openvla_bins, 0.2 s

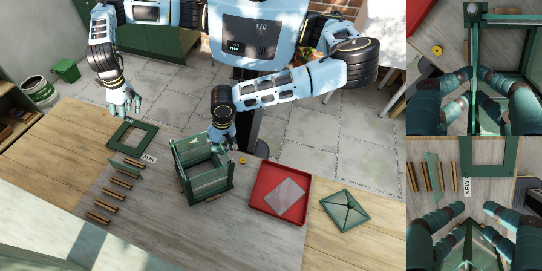R -252 -75 755, 6 59 80, 39 -75 53, 21, tips 19 -19 131, 19 19 131, -19 19 131, -19 -20 131. L 60 39 753, 4 57 82, -92 34 -19, 0, tips 19 6 130, 19 -6 130, -19 -6 131, -19 6 131. Camera 810, -5 -59 -80

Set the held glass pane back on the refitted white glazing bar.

128 128 128 128 128 128 48 128 128 128 128 128 128 128 128 128 128 128 128 128 128 128 128 128 128 0 127 140 135 128 109 144 128 108 144 128 149 147
